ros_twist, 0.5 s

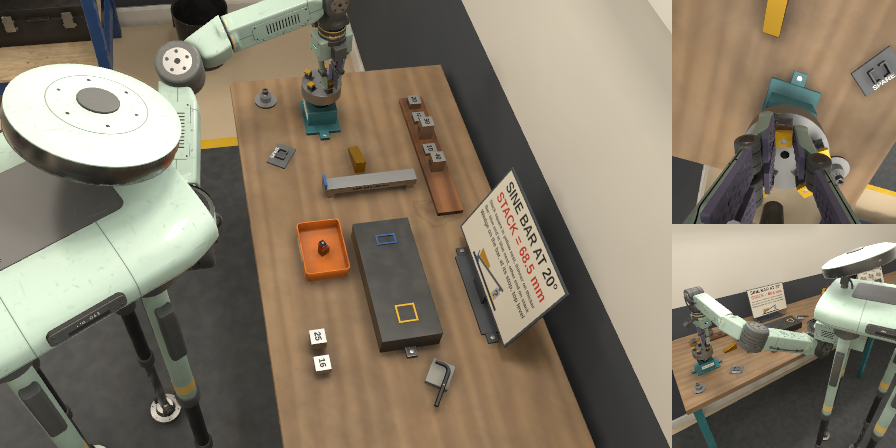R 758 212 162, 2 0 -100, -98 18 -2, 15. Base. Camera -78 -749 1329, 40 43 -81, 78 -62 6

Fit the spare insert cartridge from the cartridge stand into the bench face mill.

twist: {linear: {x: 0.000, y: 0.001, z: -0.011}, angular: {x: 0.00, y: -0.01, z: 0.00}}
gripper: {position: 0.000}
cmd_vel: {linear: {x: 0.000, y: 0.000}, angular: {z: 0.000}}
